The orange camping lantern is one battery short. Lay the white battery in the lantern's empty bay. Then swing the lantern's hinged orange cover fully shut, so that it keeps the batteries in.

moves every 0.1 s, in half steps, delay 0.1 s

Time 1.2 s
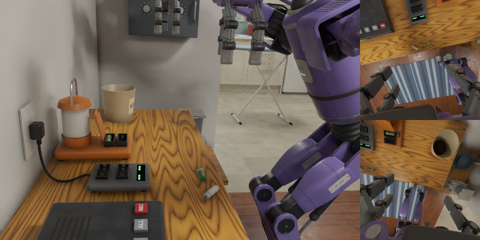C519 R489518511500600500489500599128e517471589 L528524410500600500489500599128e606488391

hold
L499502498500498500500
L499512494500494500500
L498528485500484500500
L495546475498474501500
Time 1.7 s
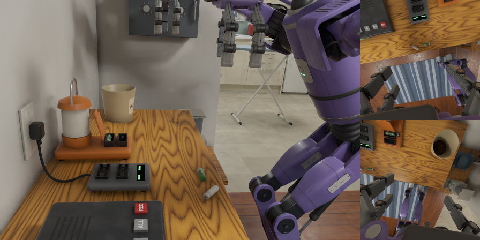C519 R489518511500600500489500599128e517471589 L528526409500600500485500599128e606489390

L493564469498466501500e510534489
L492582467501460502500e509546488
L491594468501456502500e509552488
L493606472500454500500e507556489
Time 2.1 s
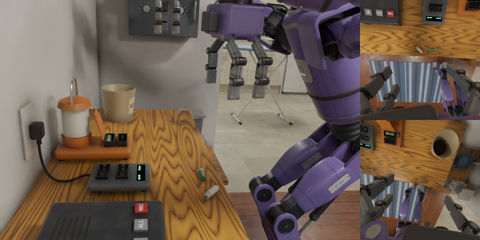C519 R489518511500600500489500599128e517471589 L526542402500600500458500591128e608495389

L493610484498454501500e504558491
L491612493498458501500e500560493
L492606502501464502500e497558495
Re500500500 L492596510501468502500e495554499
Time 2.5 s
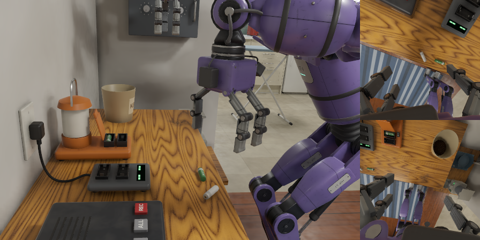C519 R489518511500600500489500599128e517471589 L524569399500600500428501570128e608510387

Re500500500 L494582513501474502500e493546500
L495562515500482500500
L495540512500488500500
L498522508
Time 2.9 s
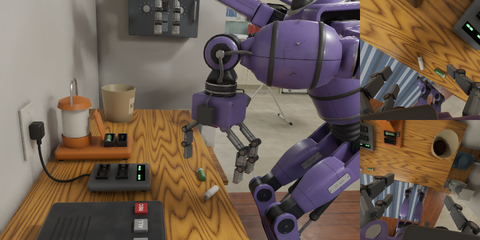C519 R489518511500600500489500599128e517471589 L523582402501600500419501558128e606517387

hold
L502500499
hold
hold
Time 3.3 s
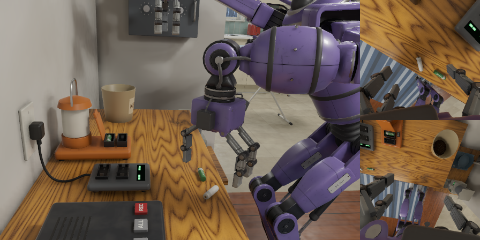C519 R489518511500600500489500599128e517471589 L523584402500600500418500557128e606518387

L500514500500500500460
L500528500501500502460
L500536500501500502460
L500538500
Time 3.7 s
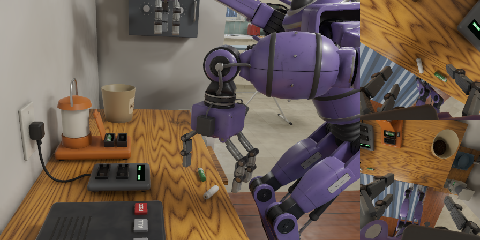C519 R489518511500600500489500599128e517471589 L523588402500600500418500557123e606520387

L498530501500500500460
L498520501500500500460
L499510498500500500460
L502504499500500500460
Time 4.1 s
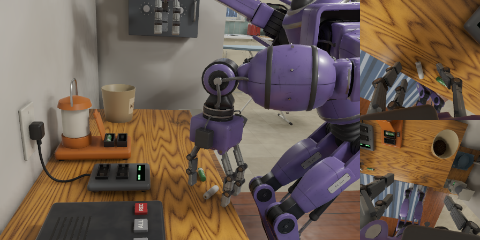C519 R489518511500600500489500599128e517471589 L523594402500600500418500557085e606524387

L500500500500500500460
L500500500500500500460
L500500500500500500460
L500500500500500500460
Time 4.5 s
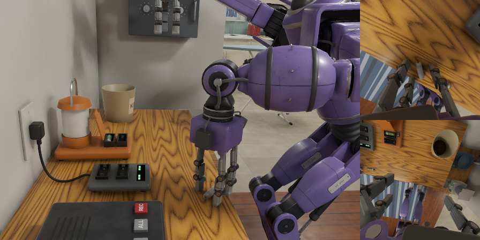C519 R489518511500600500489500599128e517471589 L523594402500600501418500557045e606524387

L500500500500500500460
L500500500500500500469
hold
hold
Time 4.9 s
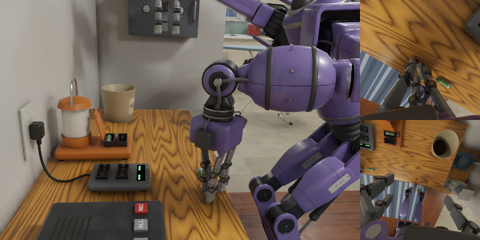C519 R489518511500600500489500599128e517471589 L523594402500600501418500557013e606524387

hold
hold
hold
L500484500
L500466500
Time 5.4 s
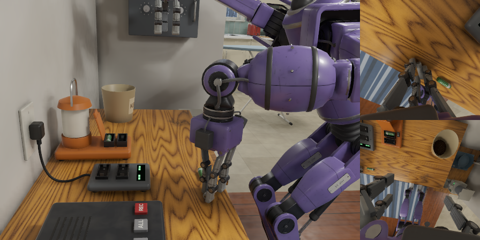C519 R489518511500600500489500599128e517471589 L523594402500600501418500557013e606524387

L498440501500508500500
L495422508500518500500
L490418511500526500500
L488432512499528498500
